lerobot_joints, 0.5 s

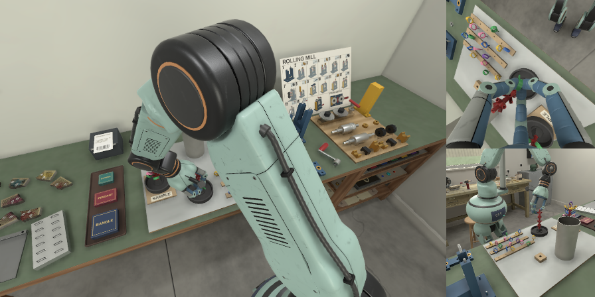R joints -14 27 112 -35 52 -39, 405 -1 130, -8 -46 -89, 15 87 -46, 0, tips 0 -9 145, 5 5 145, -7 5 145. Torso joints 285. Base. Camera 37 164 736, 56 -40 -73, -58 -82 0
{"j1.pos": -14.4, "j2.pos": 26.9, "j3.pos": 112.5, "j4.pos": -34.9, "j5.pos": 51.6, "j6.pos": -39.3, "grip.pos": 0, "thumb_x.pos": 0.0, "thumb_y.pos": -8.8, "thumb_z.pos": 145.3, "index_x.pos": 5.4, "index_y.pos": 4.5, "index_z.pos": 144.6, "middle_x.pos": -6.8, "middle_y.pos": 5.4, "middle_z.pos": 145.0, "t1.pos": 284.6, "forward.pos": 0.0, "left.pos": 0.0, "turn_left.pos": 0.0}

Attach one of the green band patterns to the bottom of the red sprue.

{"j1.pos": -21.3, "j2.pos": 40.5, "j3.pos": 103.9, "j4.pos": -54.7, "j5.pos": 57.5, "j6.pos": -16.8, "grip.pos": 0, "thumb_x.pos": 0.0, "thumb_y.pos": -2.5, "thumb_z.pos": 142.3, "index_x.pos": -0.9, "index_y.pos": -0.5, "index_z.pos": 140.2, "middle_x.pos": 1.0, "middle_y.pos": -0.5, "middle_z.pos": 140.1, "t1.pos": 284.6, "forward.pos": 0.0, "left.pos": 0.1, "turn_left.pos": 0.0}
